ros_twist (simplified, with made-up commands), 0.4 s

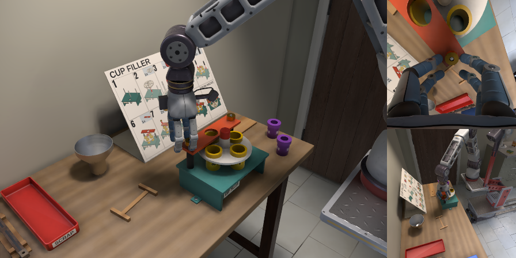R 733 342 164, 0 0 -100, -83 55 0, 31, tips 19 -24 147, 18 24 147, -18 23 146, -18 -23 147. Base. Camera 236 836 657, 57 -61 -55, -74 -68 -1

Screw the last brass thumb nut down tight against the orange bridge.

twist: {linear: {x: 0.001, y: -0.001, z: 0.000}, angular: {x: 0.00, y: 0.00, z: -0.17}}
gripper: {position: 0.018}
thumb: {thumb_x: -0.001, thumb_y: 0.019, thumb_z: -0.001}
index: {index_x: 0.000, index_y: -0.022, index_z: 0.000}
middle: {middle_x: 0.000, middle_y: -0.014, middle_z: 0.000}
ring: {ring_x: 0.000, ring_y: 0.017, ring_z: -0.001}
cmd_vel: {linear: {x: 0.000, y: 0.000}, angular: {z: 0.000}}
